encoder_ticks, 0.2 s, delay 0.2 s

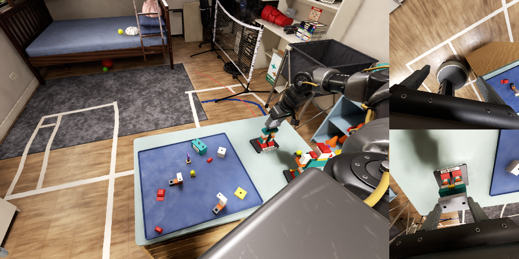R joints 72 81 -95 73 -53 2 99, 429 -717 174, 25 -7 -97, 27 96 0, 61. L joints 117 48 -126 133 -67 3 -162, 399 320 299, 0 -1 -100, 48 -88 1, 110. Torso joints 801. Base. Camera 118 -45 778, 58 -39 -72, -56 -83 0
2865,2975,972,2879,1446,2067,3171,61,3378,2596,617,3556,1288,2085,203,110,801,0,0,2048

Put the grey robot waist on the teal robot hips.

2851,2968,968,2870,1464,2071,3172,51,3378,2595,618,3556,1288,2085,204,110,801,0,0,2048
